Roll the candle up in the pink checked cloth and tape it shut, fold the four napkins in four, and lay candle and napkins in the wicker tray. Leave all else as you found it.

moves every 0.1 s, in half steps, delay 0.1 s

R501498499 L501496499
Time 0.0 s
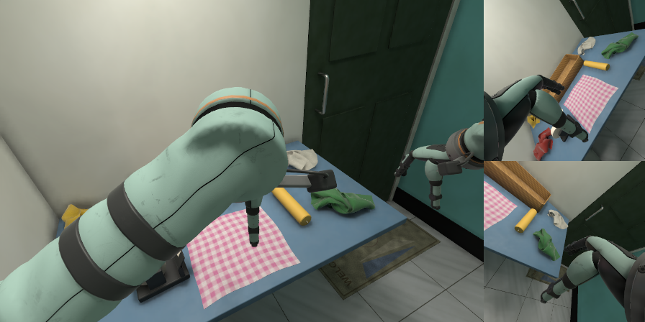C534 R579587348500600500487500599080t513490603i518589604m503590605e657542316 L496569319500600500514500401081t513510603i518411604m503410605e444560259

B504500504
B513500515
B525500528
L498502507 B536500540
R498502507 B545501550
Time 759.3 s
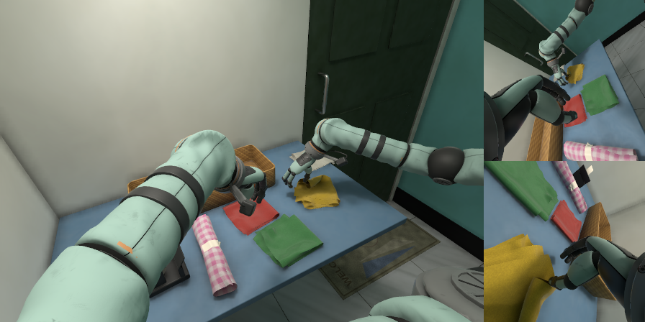C534 R534635414500597524405507471040t513513605i518566605m503566605e619599378 L497590346496599510440506420023t512478605i518443605m504443605e473541253

R503506489
R503508489
R503506492
R502504493
R502502493
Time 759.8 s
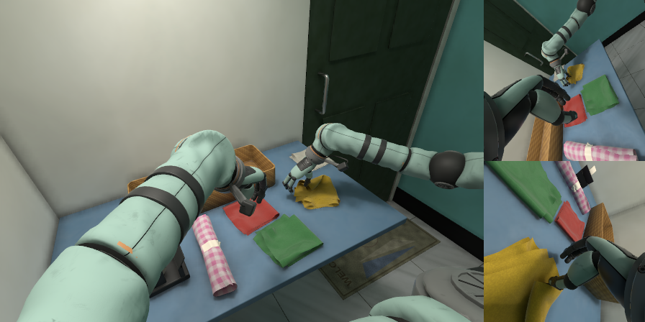C534 R534638412500597524405507471040t513513605i518566605m503566605e620601377 L497590346496599510440506420023t512478605i518443605m504443605e473541253

hold
hold
hold
R504494499500502497500t500495500i500505500m500505500
R507492499500502494500t500490500i500511500m500511500
R510488496500504492500t500487500i500513500m500513500
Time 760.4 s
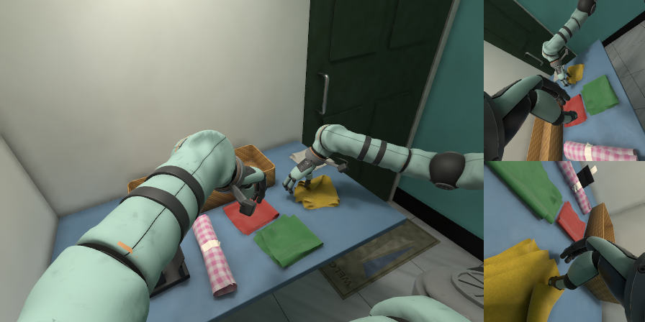C534 R535638412501597523404508472042t512512605i518566605m503566605e620602377 L497590346496599510440506420023t512478605i518443605m504443605e473541253

R513484496500506489500
R513486496499508487500
R511488495499508487500
R511490495497508489500
R510492496497508489500
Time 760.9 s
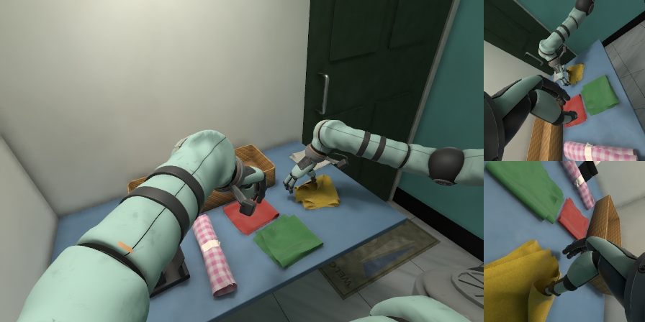C534 R537635411513597523404518477067t512499605i518579605m503579605e619599378 L497590346496599510440506420023t512478605i518443605m504443605e473541253

R509494494497510489500
R510496493497510489500
R510500493496510490500
R510500493496510490500
R509502492496510490500
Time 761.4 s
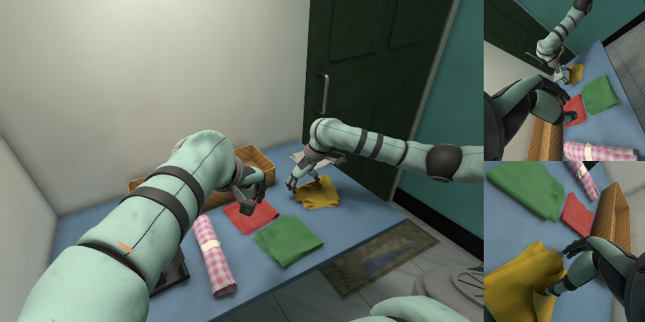C534 R540635409525595518405528485068t512499605i518579605m503579605e616597378 L497590346496599510440506420023t512478605i518443605m504443605e473541253

R509504492494510491500
R507504493496508493500
R504502496497506497500
hold
R504498499500500500500
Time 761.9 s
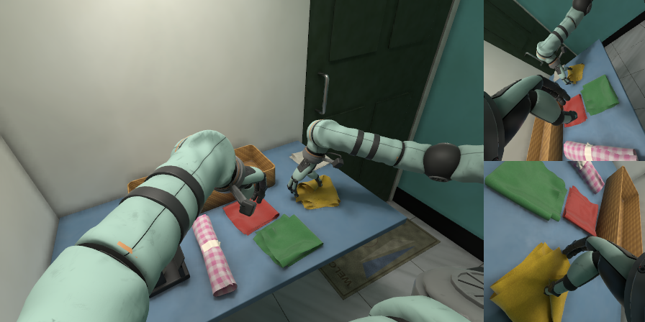C534 R541637408533594512406534492068t512499605i518579605m503579605e615596378 L497590346496599510440506420023t512478605i518443605m504443605e473541253

hold
hold
R503500497
R503502497
R504506499
R504508499
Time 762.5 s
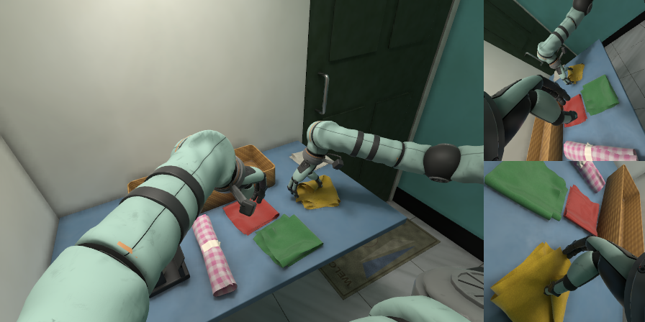C534 R541638408533594512406534492068t512499605i518579605m503579605e615596378 L497590346496599510440506420023t512478605i518443605m504443605e473541253

R501508499
R501508499
R504506499
R504504499
hold
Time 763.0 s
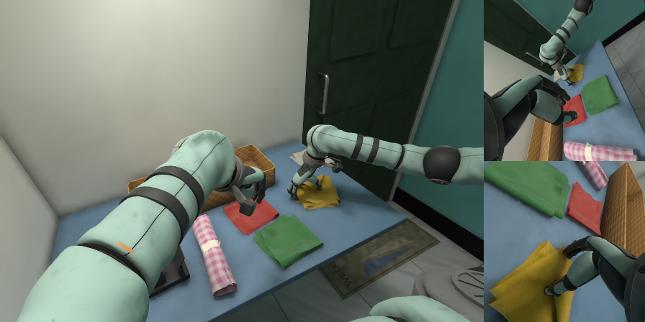C534 R541641408533594512406534492068t512499605i518579605m503579605e615597377 L497590346496599510440506420023t512478605i518443605m504443605e473541253

hold
hold
R506500497i501501500
R506500494500498497500m501501500
R507500490500494497500
R507500487500492500500
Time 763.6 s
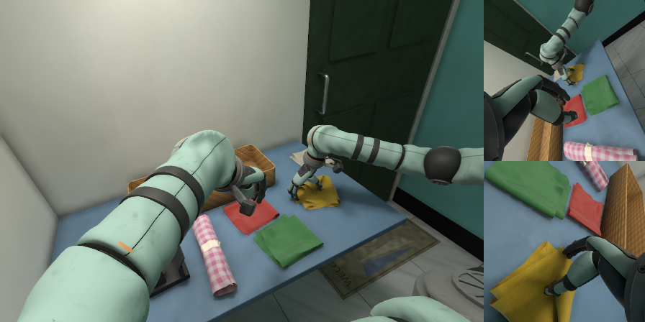C534 R542641407533594512406534491068t512499605i517579605m503579605e615598377 L497590346496599510440506420023t512478605i518443605m504443605e473541253

R509500486500494500500i501502500
R509500486500494497500
R509500486500492497500
R507500485499492499500
R507500485499492499500i501501501
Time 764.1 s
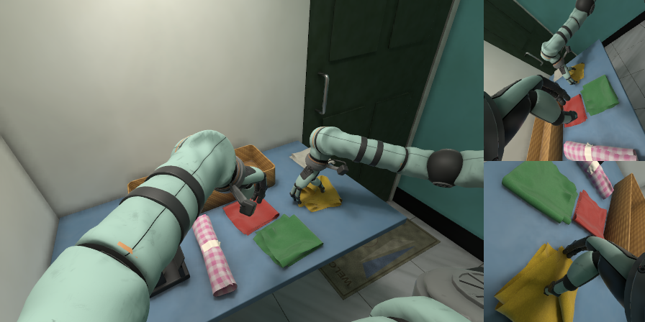C534 R543640404532594514407534485068t512499605i518580605m504580605e617600377 L497590346496599510440506420023t512478605i518443605m504443605e473541253

R509500486500492500500
R509502486500492500500m499500500
R509502486500494497500
R506502489500496497500i501501499
R506502492499496499500
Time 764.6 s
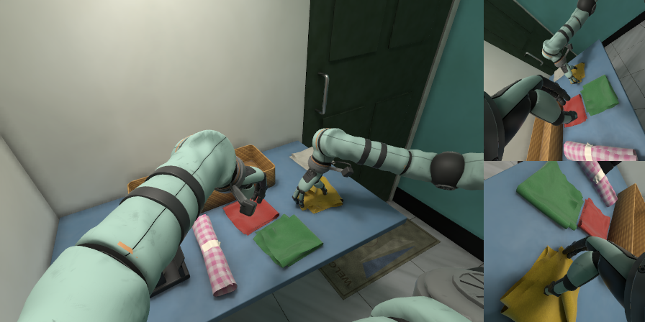C534 R544640400531594516408534479068t512499605i517580606m503580605e619602377 L497590346496599510440506420023t512478605i518443605m504443605e473541253

Ri502501499
hold
hold
R504496499501498499500t500504500i500495500m500495500
R501492499503498497500t500509500
R500486500503498497500t500505500i500494500m500495500
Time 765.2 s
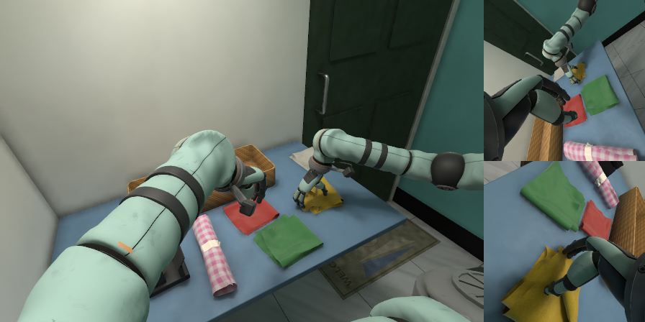C534 R544640400531594517409534477064t513501605i518577605m503578605e620602377 L497590346496599510440506420023t512478605i518443605m504443605e473541253

R499480499503498497500t500503500i500494500m500495500
R496480499506496497500t500503500i500496500m500495500
R496482499506496497500t500504500i500497500m500498500
R494486500504496496500t500500499i500499500m500498500
R492488500506496494500t500501500i500498500
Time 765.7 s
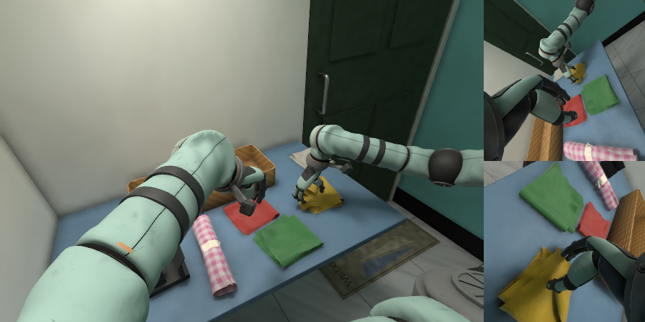C534 R543636400533592522411538476051t513507605i518571605m503571605e617599377 L497590346496599510440506420023t512478605i518443605m504443605e473541253

R490490498506496494500t500508500i500493500m500496500
R487492498507496493500t500501500i500501500m501500500
R484492498509496492500i500502500
R483492500509496492500m500501500
R483494500507496490500
